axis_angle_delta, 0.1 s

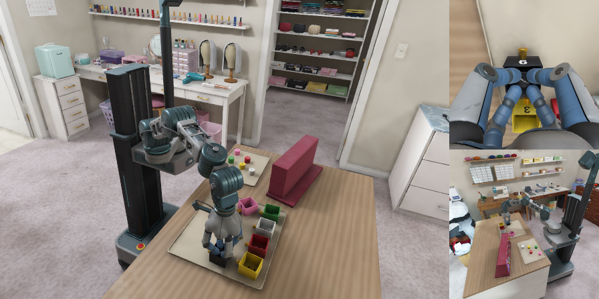R 540 -423 51, 0 0 -100, 73 69 1, 18, tips 0 -19 158, 18 0 157, 0 18 157, -19 0 158. Base. Camera 765 -961 744, -35 79 -50, 90 43 5

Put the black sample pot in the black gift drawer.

position: 0.0 0.0 0.2; gripper: 1.9; thumb: 0.0 0.0 0.0; index: 0.2 0.0 0.1; middle: 0.0 0.1 0.0; ring: -0.1 0.0 0.0
base: 0.0 0.0 0.0
